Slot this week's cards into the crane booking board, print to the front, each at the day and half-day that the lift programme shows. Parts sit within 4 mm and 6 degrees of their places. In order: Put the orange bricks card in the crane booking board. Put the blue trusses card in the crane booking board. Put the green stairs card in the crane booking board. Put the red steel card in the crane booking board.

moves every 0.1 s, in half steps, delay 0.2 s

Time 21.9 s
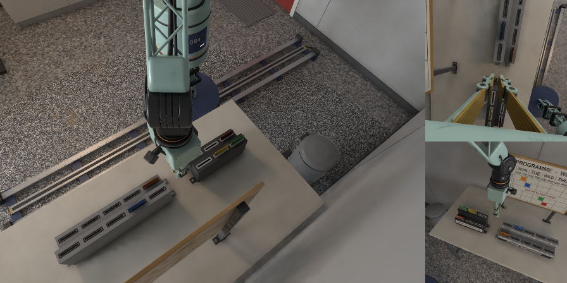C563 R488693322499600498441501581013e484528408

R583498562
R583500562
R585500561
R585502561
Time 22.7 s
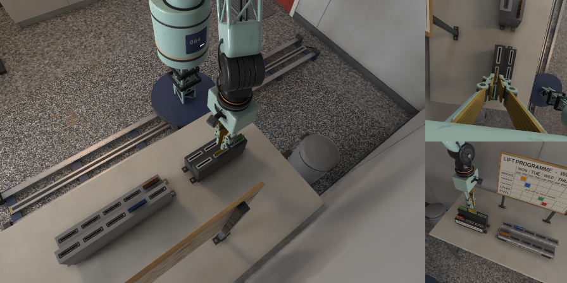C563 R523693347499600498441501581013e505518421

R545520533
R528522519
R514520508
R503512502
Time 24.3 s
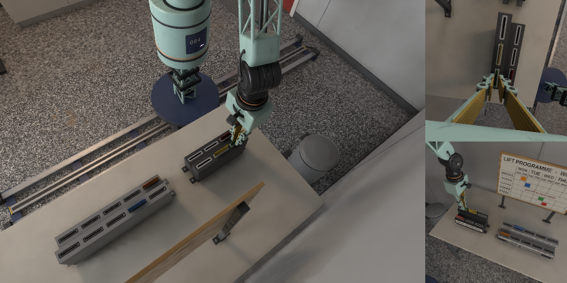C563 R538707358500600500441500581013e516523419

R500500500
R500500500500500500487
hold
hold
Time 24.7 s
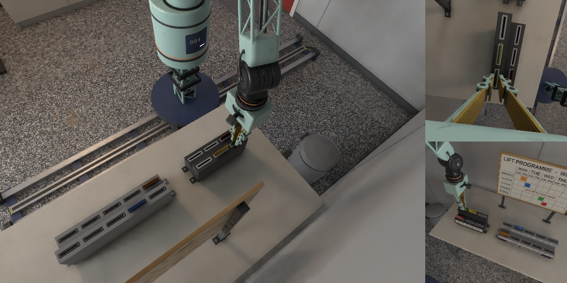C563 R538707358500600500441500581013e517523418

hold
hold
hold
R500484500
R500468500
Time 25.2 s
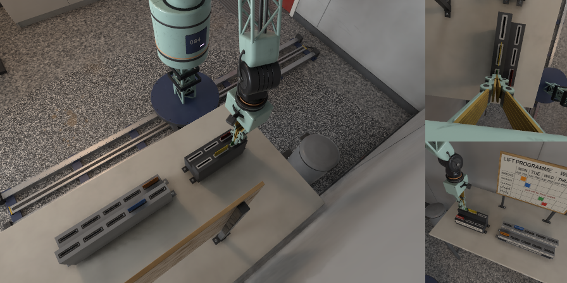C563 R538707358500600500441500581000e517524418

R500448500
R500440500
R500432500
R498430499
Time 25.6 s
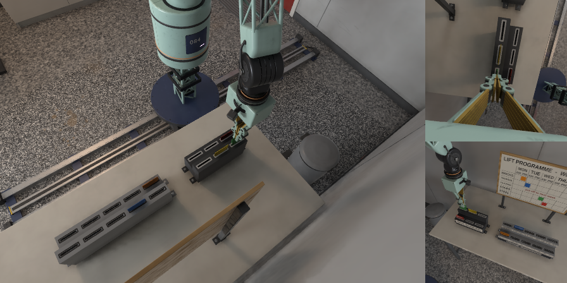C563 R538699358500600499441500581000e515520422

R491426495
R477422487
R451432472
R428452456
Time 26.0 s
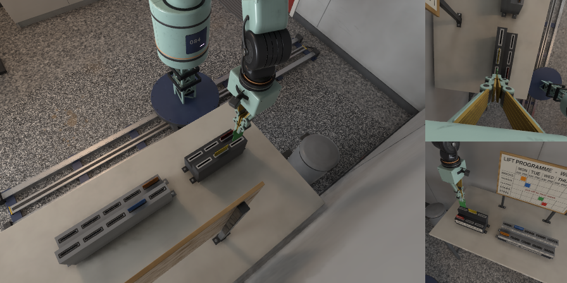C563 R537686358500600499441501581000e512512431

R410478446
R403498445
R402512444
R402518444
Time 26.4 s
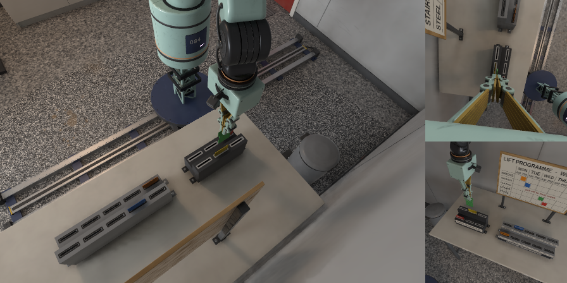C563 R520674348501600501441500581000e502509433

R403522445
R405524444
R406524445
R403524445
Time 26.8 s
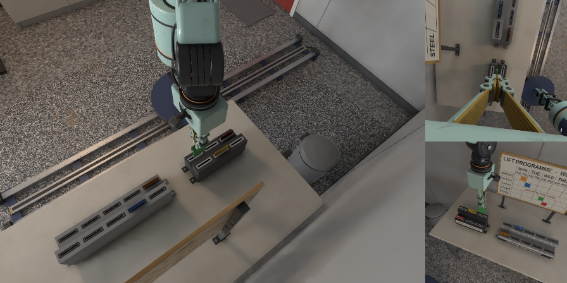C563 R499678336501600501441500581000e491514424

R403524445
R403524445
R406524445
R405524444
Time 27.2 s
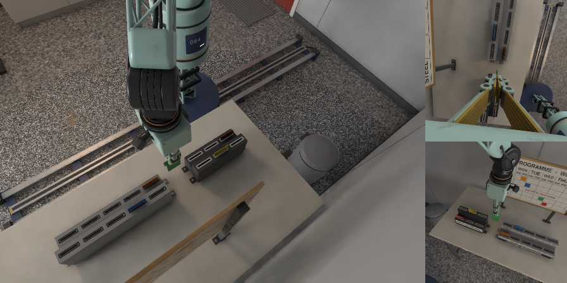C563 R479682324501600501441500581000e480521415

R403524445
R402524444
R403526445
R405528446
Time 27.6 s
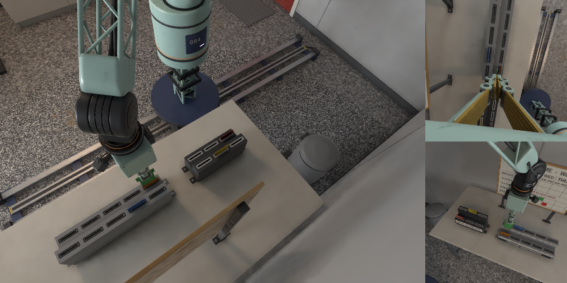C563 R461686314501600501441499581000e469530406

R408532446
R415536449
R431540459
R449540471
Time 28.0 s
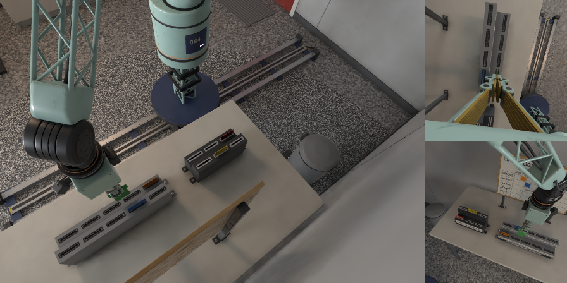C563 R439692301501600502441499581000e457542398

R472534484
R489526494
R498514499
hold
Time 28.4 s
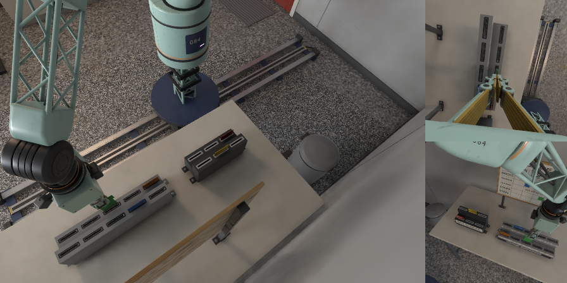C563 R429700296501600501441500581000e450551392

hold
hold
R501508498
R502514501
